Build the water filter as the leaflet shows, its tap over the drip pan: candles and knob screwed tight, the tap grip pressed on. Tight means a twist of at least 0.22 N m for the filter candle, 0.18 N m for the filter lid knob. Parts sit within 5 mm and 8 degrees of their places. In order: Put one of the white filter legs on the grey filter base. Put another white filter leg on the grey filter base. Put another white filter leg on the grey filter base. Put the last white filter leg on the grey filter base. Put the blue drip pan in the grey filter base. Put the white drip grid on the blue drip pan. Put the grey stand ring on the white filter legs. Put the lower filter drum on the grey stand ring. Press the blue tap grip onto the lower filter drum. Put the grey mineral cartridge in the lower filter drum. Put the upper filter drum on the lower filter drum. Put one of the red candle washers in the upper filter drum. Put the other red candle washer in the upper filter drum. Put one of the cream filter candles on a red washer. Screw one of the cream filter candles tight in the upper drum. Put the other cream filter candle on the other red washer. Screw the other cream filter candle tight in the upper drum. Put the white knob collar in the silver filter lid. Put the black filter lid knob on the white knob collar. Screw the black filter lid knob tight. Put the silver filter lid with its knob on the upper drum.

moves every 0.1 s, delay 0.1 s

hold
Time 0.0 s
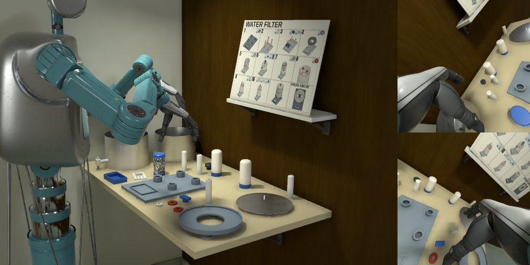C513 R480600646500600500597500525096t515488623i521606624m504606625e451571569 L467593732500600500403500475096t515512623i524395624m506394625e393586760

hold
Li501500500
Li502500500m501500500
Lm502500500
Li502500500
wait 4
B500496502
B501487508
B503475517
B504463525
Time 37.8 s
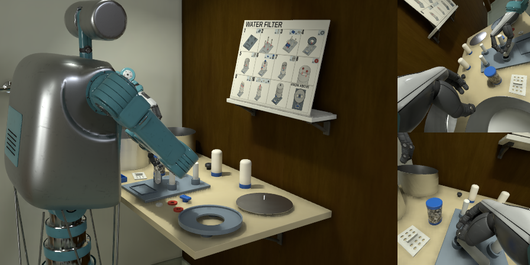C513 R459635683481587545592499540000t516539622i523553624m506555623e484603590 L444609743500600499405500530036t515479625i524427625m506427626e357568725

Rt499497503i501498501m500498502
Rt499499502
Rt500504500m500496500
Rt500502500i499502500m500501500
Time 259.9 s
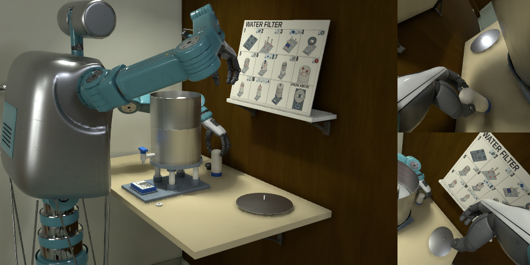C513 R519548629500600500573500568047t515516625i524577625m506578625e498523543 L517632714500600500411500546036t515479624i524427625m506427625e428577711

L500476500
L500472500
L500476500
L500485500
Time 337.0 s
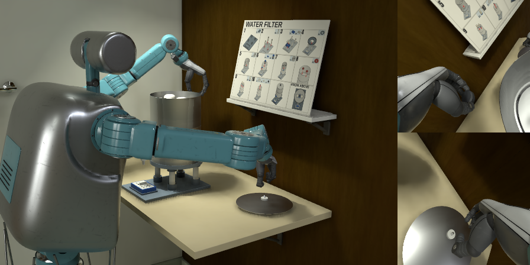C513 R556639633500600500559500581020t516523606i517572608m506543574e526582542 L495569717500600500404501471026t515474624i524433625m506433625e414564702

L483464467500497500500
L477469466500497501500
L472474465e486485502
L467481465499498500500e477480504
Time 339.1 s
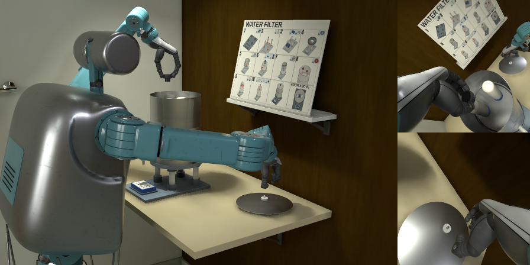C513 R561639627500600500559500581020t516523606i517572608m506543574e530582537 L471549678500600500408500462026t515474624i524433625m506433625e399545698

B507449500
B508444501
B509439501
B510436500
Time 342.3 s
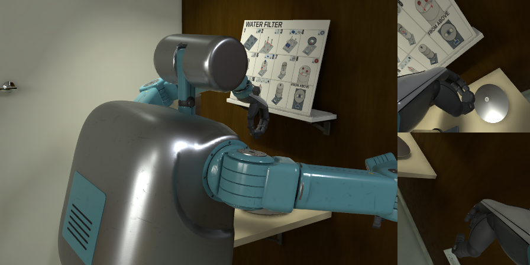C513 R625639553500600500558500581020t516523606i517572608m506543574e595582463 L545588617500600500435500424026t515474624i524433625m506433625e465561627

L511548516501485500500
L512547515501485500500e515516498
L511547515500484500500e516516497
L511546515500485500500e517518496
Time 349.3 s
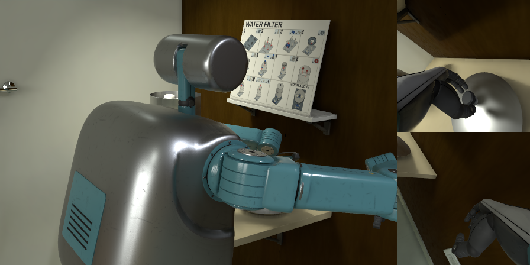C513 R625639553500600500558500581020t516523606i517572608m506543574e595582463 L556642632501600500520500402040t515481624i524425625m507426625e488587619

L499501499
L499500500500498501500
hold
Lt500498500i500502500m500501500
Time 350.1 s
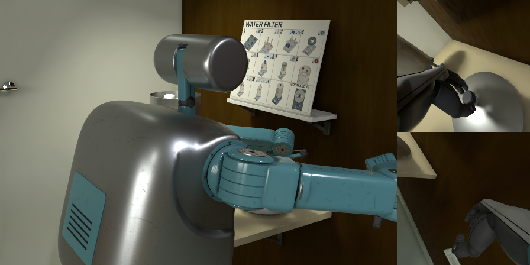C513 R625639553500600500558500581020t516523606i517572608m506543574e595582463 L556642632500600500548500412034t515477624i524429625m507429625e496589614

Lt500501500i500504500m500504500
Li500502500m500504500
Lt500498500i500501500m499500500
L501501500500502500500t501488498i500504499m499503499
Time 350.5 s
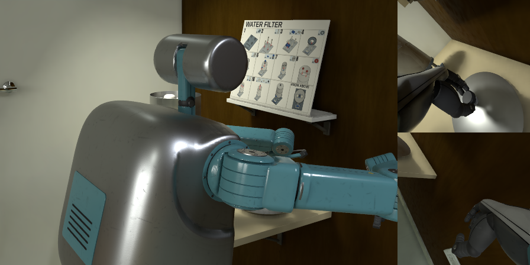C513 R625639553500600500558500581020t516523606i517572608m506543574e595582463 L556642632500600500548500412030t515478624i524432625m507433625e496589614

L501503500500519500500t502480495i499507498m499506498e486495510
L500504500500540500500i499508498m500507497
L499504500499550500500t502481495i499509498m500508497
L499504500499552500500i499510497m500508497
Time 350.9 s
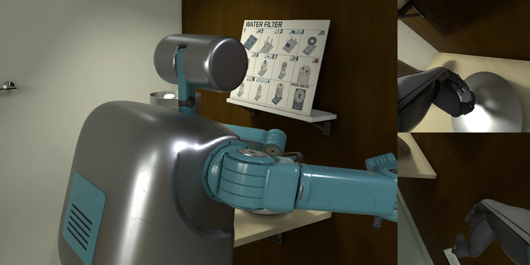C513 R625639553500600500558500581020t516523606i517572608m506543574e595582463 L556642632500600500512500401026t516474624i524432625m506433624e490587618

L500504500500553500500e455491517
L500504500500554500500t501481495e457490514
L499504500499554501500e461492510
L499504499499553501500e467493507
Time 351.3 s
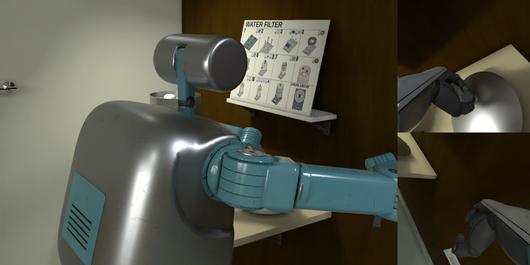C513 R625639553500600500558500581020t516523606i517572608m506543574e595582463 L556642632500600501439500421026t515474624i524432625m506433624e471583625

L499504499499548500500e478491504
L499504499499542500500e488492502
L499504500499539500500
L499504500499538500500
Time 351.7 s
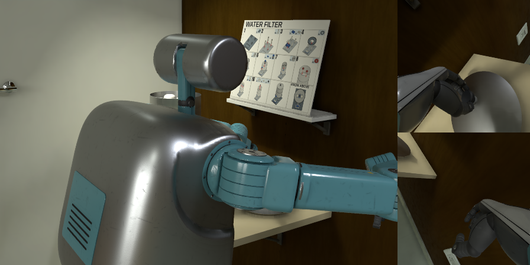C513 R625638553500600500558500581020t516523606i517572608m506543574e595582463 L556642632499600500403499476026t514474624i524432625m506433624e462580627

L499504500500537500500
L500504500500538500500
L500503500499542501500e522520493
L499504500499545501500
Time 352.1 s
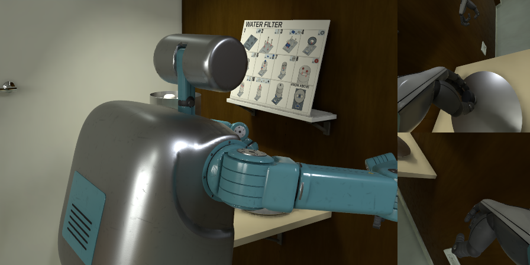C513 R625639553500600500558500581020t516523606i517572608m506543574e595582463 L556642632500600501405499531026t515474624i524432625m506433624e464581627

L499504500499548500500
L499504500500548500500
L499503499500532500500
L499503499500513501500
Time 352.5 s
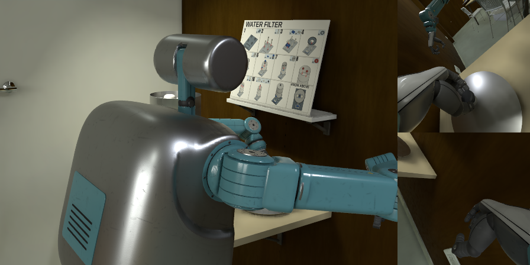C513 R625639553500600500558500581020t516523606i517572608m506543574e595582463 L556642632501600500444500583026t515474624i524432625m506433624e482587622

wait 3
Lt501490498i499505499m500504499
Lt500499500i500501500m500501500
Lt500501500i500499500m500499500
Lt500501500i500498500m500498500
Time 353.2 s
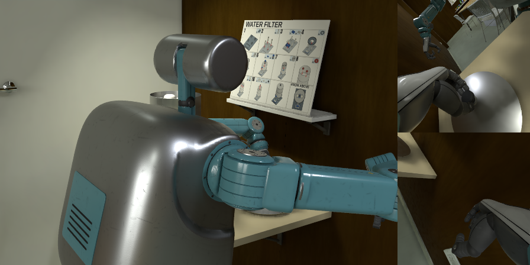C513 R625639553500600500558500581020t516523606i517572608m506543574e595582463 L556642632500600500449500586027t514475624i524432625m506432625e486586620

Lt500501500i500497500m500497500
L500502500500497500500t500502500i500497500m500497500
L500500500500481500500t501506500i500496500m500495500
L500498501500463500500t501505500e454498517
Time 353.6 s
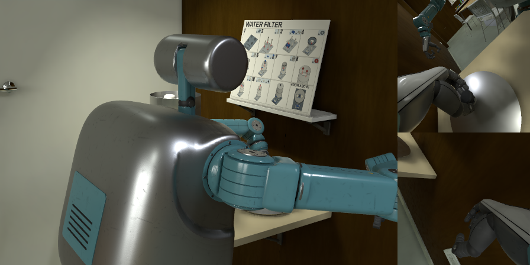C513 R625639553500600500558500581020t516523606i517572608m506543574e595582463 L556643632500600500447500585032t514477624i524429625m506429625e486587620

L499497500500454500500t501503500
L499497499500453499500
L500498499499456499500i500499500
L500499500499459499500
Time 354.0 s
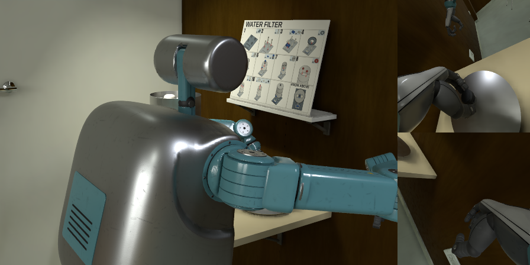C513 R625639553500600500558500581020t516523606i517572608m506543574e595582463 L556643632499600501408498540040t515481624i524426625m506425625e467585626

L500500499500462499500
L500500499500462499500
L500500500500460499500
L501499500500458499500
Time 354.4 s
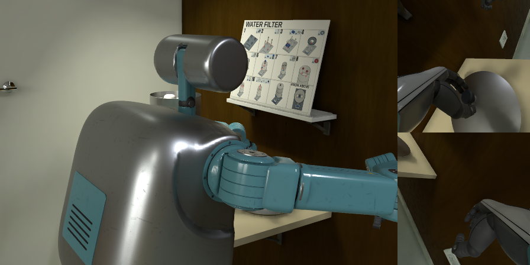C513 R625639553500600500558500581020t516523606i517572608m506543574e595582463 L556642632499600500401499483041t515481624i524425625m506425625e461582627

L502499500500454499500
L501500501500449500500
L501500501500447500500e536507492
L500500500501447500500
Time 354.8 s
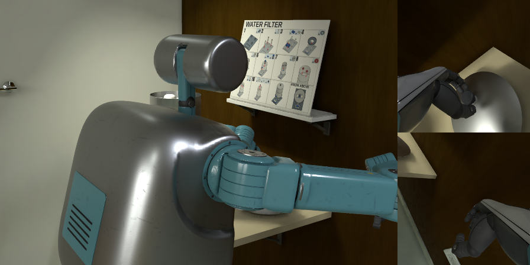C513 R625639553500600500558500581020t516523606i517572608m506543574e595582463 L556642632500600499433500426041t515481624i524425625m506425625e467585626

L500500500501447501500
L500501500500447501500e546508481
L500501500500447501500
L499500499500452501500
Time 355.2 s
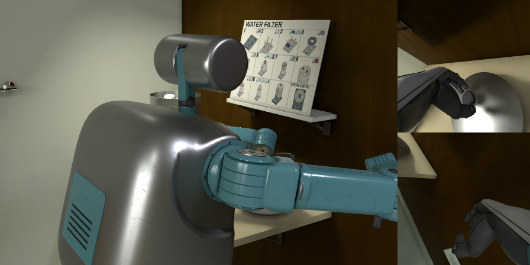C513 R625639553500600500558500581020t516523606i517572608m506543574e595582463 L556642632501600500504500400041t515481624i524425625m506425625e485589620

L499501498500470501500
hold
hold
hold
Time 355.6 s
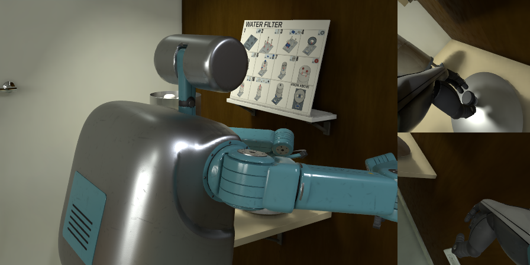C513 R625639553500600500558500581020t516523606i517572608m506543574e595582463 L556642632501600500548500412041t515481624i524425625m506425625e495591614

L499500500t500497500i500502500m501502500
L498500501t500495500i500504500m501504500
L498500501t500495500m500504501
Lt500501500i500504501m500504501
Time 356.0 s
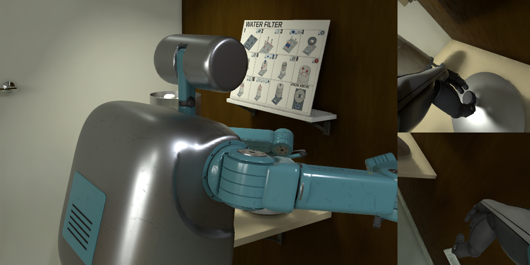C513 R625639553500600500558500581020t516523606i517572608m506543574e595582463 L555642632500600500548500412036t515479624i524428625m507428625e495591614

Lt500501500i500504500m500504500
Li500504500m500505500
Li500506500m500505500
L500500500500503500500m500505500
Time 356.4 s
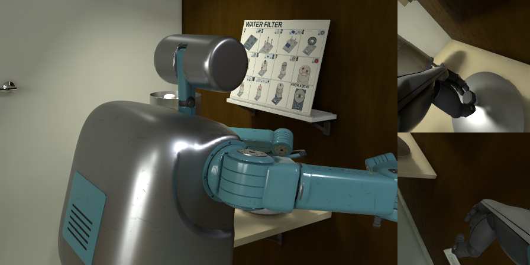C513 R625639553500600500558500581020t516523606i517572608m506543574e595582463 L555642632500600500548500412031t515479624i524432625m507433625e495591614

L500502500500521500500i500499500m500505500e484496511
L500504500500541500500m500506500
L499504500500551501500t500491499i499505499m500502499
L500503500499552501500t501482496i499510498m500505497e456492519
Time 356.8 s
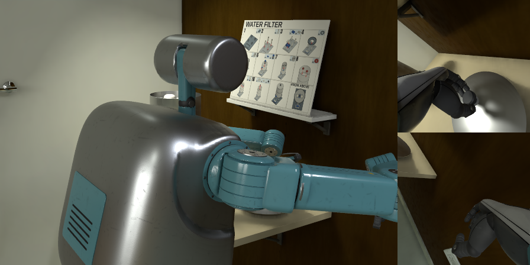C513 R625639553500600500558500581020t516523606i517572608m506543574e595582463 L555643632500600501510501400029t515480625i524432625m506438626e488589618

L500501500499552500500t501478495i498513497m499507496
L500500499499553500500i498513496m499508496
L499500499499553500500t501480495i498514496m499509497e462490510
L499500500499551500500i498515496m500508497
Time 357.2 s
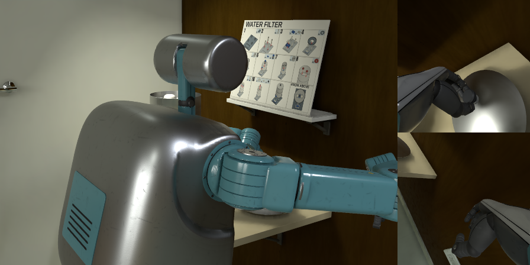C513 R625639553500600500558500581020t516523606i517572608m506543574e595582463 L555643632499600500437500422024t515476624i524434626m506439624e470586625

L499501501499546500500e479488504
L500501501499542500500
L500501501499539500500
L500501502499537500500
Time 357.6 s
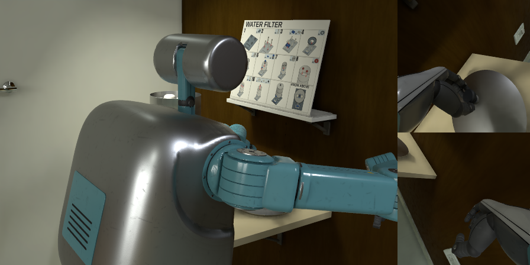C513 R625639553500600500558500581020t516523606i517572608m506543574e595582463 L555643632499600501402499479024t515476624i524435626m506440624e461582627

L500501502499537500500
L500500501499539500500
L500500501500543500500
L500500500500546500500
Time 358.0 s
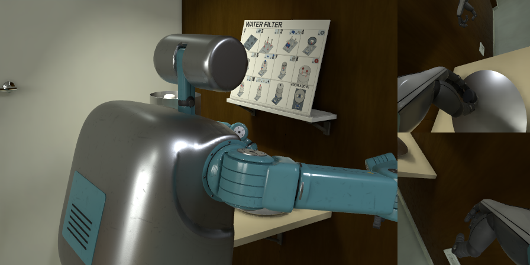C513 R625639553500600500558500581020t516523606i517572608m506543574e595582463 L555643632500600500406500534024t515476624i524435626m506440624e464583627

L500500500500548500500
L501500500500545501500
L501500499500528501500t502479494m500506498
hold
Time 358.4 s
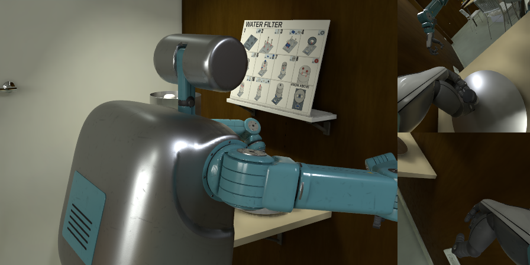C513 R625639553500600500558500581020t516523606i517572608m506543574e595582463 L555643632500600500445500584024t515476624i524435626m506440624e482587621

Lt502482495i498512496m500505498
Lt502485497i498511497m500504499
hold
Lm500503499
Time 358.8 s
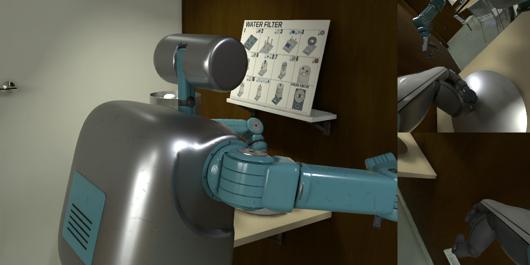C513 R625639553500600500558500581020t516523606i517572608m506543574e595582463 L555643632500600500448500586024t515477624i525435626m507439625e486586620

L500500501t502485496
hold
L500500501
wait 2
Lt502486497
Lt501493499i499505499m500502500
Lt500501500i500499500m500499500
hold
L500500500500501500500t500501500i500498500m500498500
Lt500502500i500498500m500498500
L500500500500497500500t500503500i500497500m500496500
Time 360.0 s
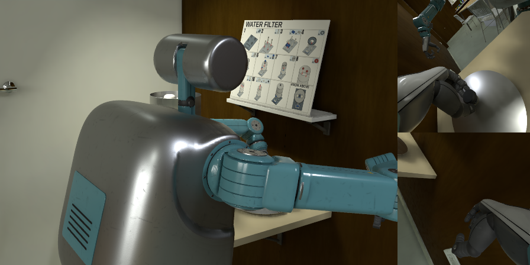C513 R625639553500600500558500581020t516523606i517572608m506543574e595582463 L555643632500600500449500586028t515479624i525433626m507438625e486586620

L500500500500479500500t500507500i499492500m500488500
L499499501500461500500t500505500i499493499e450498518
L499497500500453500500t500501500i499496499
L500497499500453499500t500497500
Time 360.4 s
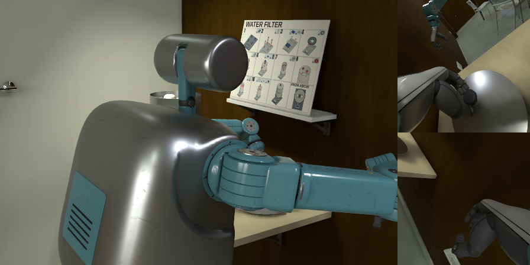C513 R625639553500600500558500581020t516523606i517572608m506543574e595582463 L555643633499600501426499568042t515484625i524426626m507428625e476586624

L500498499500456499500
L499499499500460499500
L500500499500462499500
L500500499499461499500t501499500
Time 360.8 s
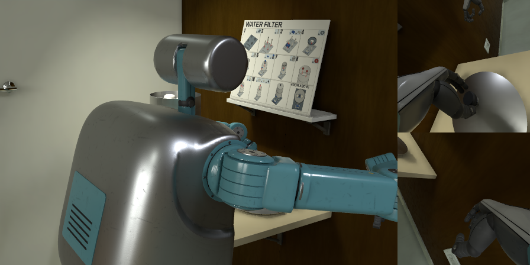C513 R625639553500600500558500581020t516523606i517572608m506543574e595582463 L555642633499600501400499510042t514482625i524425625m507425625e462582627

L501500499499460499500
L501500500500458499500
L501500500501453500500
L501499501501449500500
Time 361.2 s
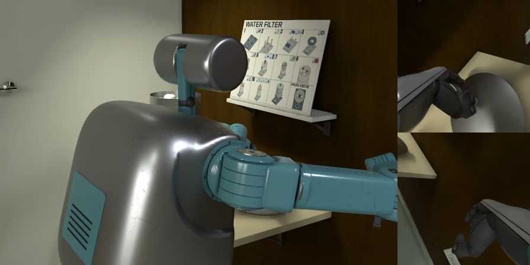C513 R625639553500600500558500581020t516523606i517572608m506543574e595582463 L555643632500600500412499453041t515482625i524425625m507425625e461583627

L501500501500447500500e537507492
L500500501500447500500
L500500500501447501500
L500500500501447501500e547508481
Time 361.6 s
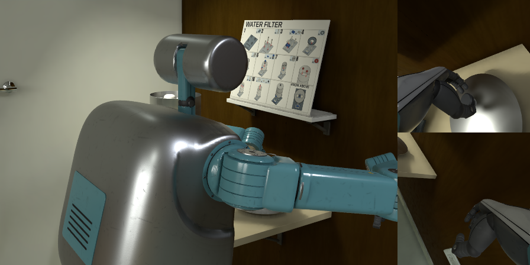C513 R625639553500600500558500581020t516523606i517572608m506543574e595582463 L555642633501600499468500405041t515481625i524425625m507425625e475586624

L500500499500447501500
L499500499500453501500
L498501498500472501500
L499501499
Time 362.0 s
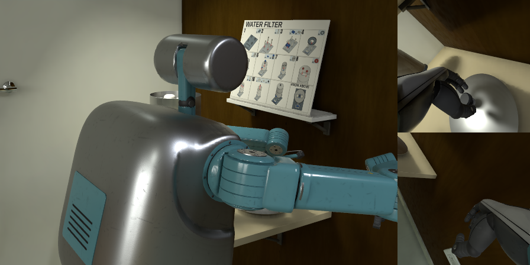C513 R625639553500600500558500581020t516523606i517572608m506543574e595582463 L556642633501600500540500409041t515481625i524425625m507425625e493589616

hold
hold
L498500499t500496500i500503500m500504500e499495502
L495500499t500495500i500504500m500505500e497494504
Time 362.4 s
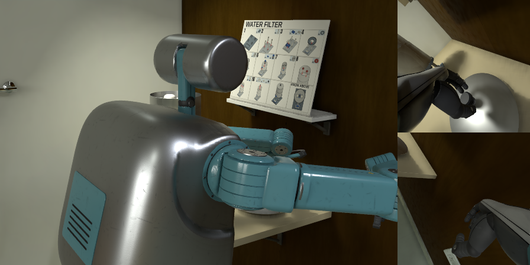C513 R625639553500600500558500581020t516523606i517572608m506543574e595582463 L555642632500600500548500412041t515481625i524425625m507425625e495590614

L496500499t500495500i500504500m500505500e497494504
Lt500495500i500504500m500505500e499495502
L500500500t500495500i500504500m500505500
Lt500500499i500504500m500501500
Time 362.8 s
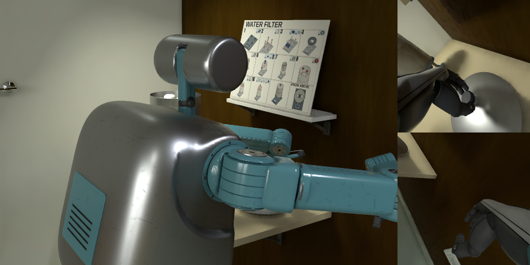C513 R625639553500600500558500581020t516523606i517572608m506543574e595582463 L554642632500600501548500412031t515476625i524430625m507430625e494587616

Li500504500
L500501500500503500500t500494499i500501500m500503499
L500502500500521500500t501485497i499504499m499507498
L500504500499541500500t501482496i499505498m499508497
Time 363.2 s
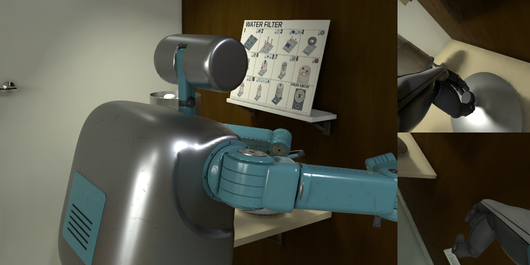C513 R625639553500600500558500581020t516523606i517572608m506543574e595582463 L554642632500600500546500411029t515477624i524432626m507431626e493587616

L499504500499551501500t501483496i499506498m500509497
L499503501500553501500t501481495i499507498m500509497
L499503501500553500500t501480494i499508498m500510497
L499503501499553500500t501478494
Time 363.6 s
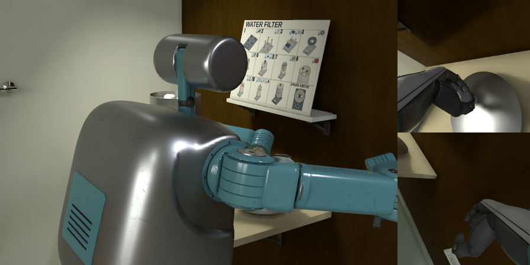C513 R625639553500600500558500581020t516523606i517572608m506543574e595582463 L554643632500600500481500402026t516474624i523433625m506433625e478585623

L499503500499553500500e462491509
L500503500500552500500t500479494
L499503501500547500500
L499503501499542500500
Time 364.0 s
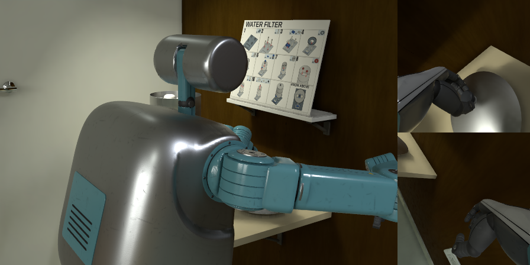C513 R625639553500600500558500581020t516523606i517572608m506543574e595582463 L554643632499600500418500443026t516474624i523433625m506433625e462582627

L500503501499539500500
L500503501499538500500
L500503501500538500500
L500503501500539500500
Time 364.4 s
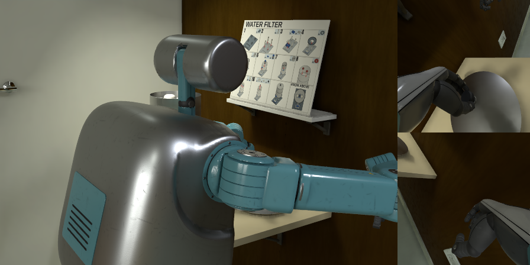C513 R625639553500600500558500581020t516523606i517572608m506543574e595582463 L554643632499600500400499498026t516474624i523433625m506433625e460581627

L500503501499542500500
L501503501499545500500t499479494i499509498
L501503500499548500500
L501503500500546501500
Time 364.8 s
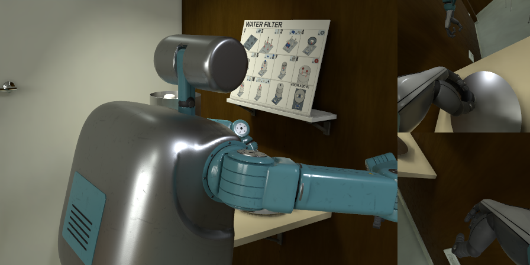C513 R625639553500600500558500581020t516523606i517572608m506543574e595582463 L554643632500600500417500556026t516474624i523433625m506433625e469585626

L500503499500529501500
L500503499500511500500
hold
hold
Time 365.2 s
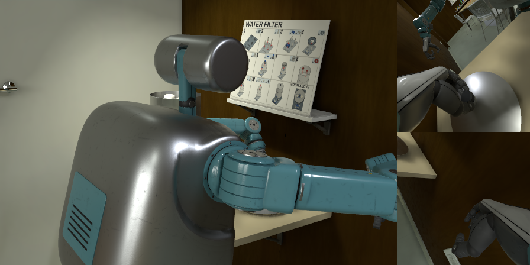C513 R625639553500600500558500581020t516523606i517572608m506543574e595582463 L554643632501600500448500586026t516474624i523433625m506432625e483586621

Lt499486496i499506498m500508497
Lt500496499i500502499m500502499
Lt500501500i500499500m500499500
Lt500501500i500498500m500499500
Lt500501500i500498500m500498500
L500501500500497501500t500502500i500497500m500497500
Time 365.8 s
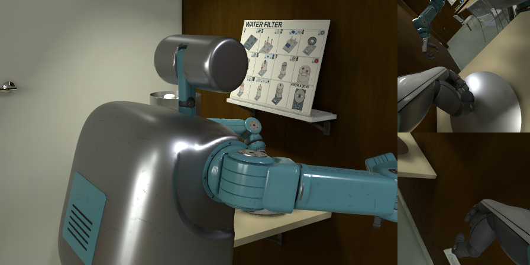C513 R625639553500600500558500581020t516523606i517572608m506543574e595582463 L554643632501600500449500586030t515476624i524431625m506431625e483586621

L500500500500479501500t500506500i500495500m500494500e475497509
L500498500500459500500m500495500
L499497500500452499500t500504500
L500497500500454499500t500501500
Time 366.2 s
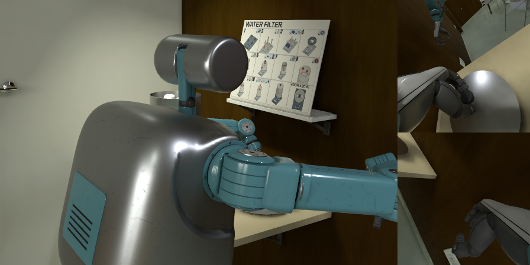C513 R625639553500600500558500581020t516523606i517572608m506543574e595582463 L554643632499600501420498560040t515481624i524426625m506425625e474585625

L500498499499457499500
L500498499499460499500
L500499499500462499500
L500500499500462499500
